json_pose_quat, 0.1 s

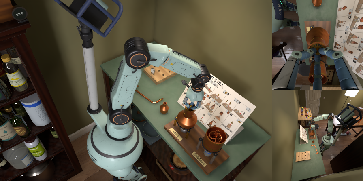R 347 -173 1122, -1 1 -100, 86 -50 -1, 6, tips 0 -12 146, 10 6 146, -8 5 146. Base. Camera -357 -644 2157, 38 54 -75, 82 -57 0
{"arm": {"position": [0.347, -0.173, 1.122], "rotation": [0.007, -0.867, -0.498, 0.003], "gripper": 0.006, "thumb": [0.000, -0.012, 0.146], "index": [0.010, 0.006, 0.146], "middle": [-0.008, 0.005, 0.146]}, "base": [0.000, 0.000, 0.000]}

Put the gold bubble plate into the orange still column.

{"arm": {"position": [0.347, -0.173, 1.118], "gripper": 0.000, "thumb": [0.000, 0.001, 0.140], "index": [-0.005, -0.004, 0.136], "middle": [0.009, -0.003, 0.136]}}
